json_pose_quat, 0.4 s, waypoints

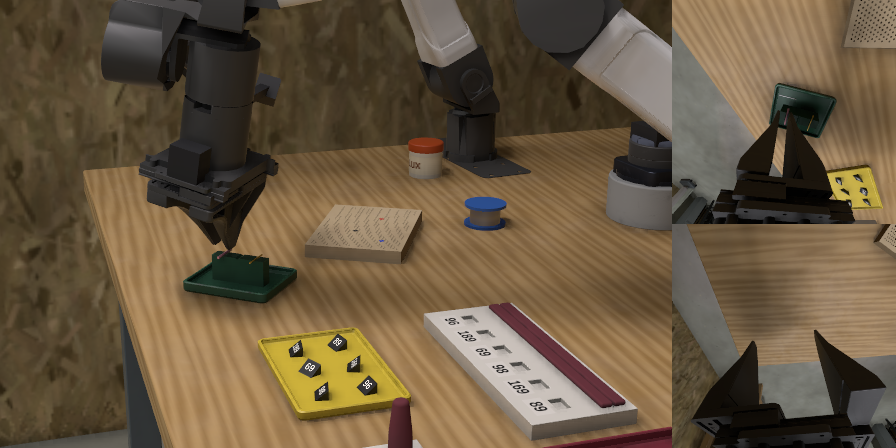R 397 -295 115, -1 2 -100, -2 100 2, 75. L 483 6 45, 10 -17 -98, -69 70 -19, 12. Camera 754 938 373, -36 -88 -31, -93 38 0
{"right": {"position": [0.397, -0.295, 0.115], "rotation": [0.004, 0.008, -1.000, -0.012], "gripper": 0.075}, "left": {"position": [0.483, 0.006, 0.045], "rotation": [0.014, -0.374, 0.922, -0.100], "gripper": 0.012}}

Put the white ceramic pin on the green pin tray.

{"left": {"position": [0.478, 0.007, 0.088], "rotation": [0.020, -0.375, 0.921, -0.104]}}
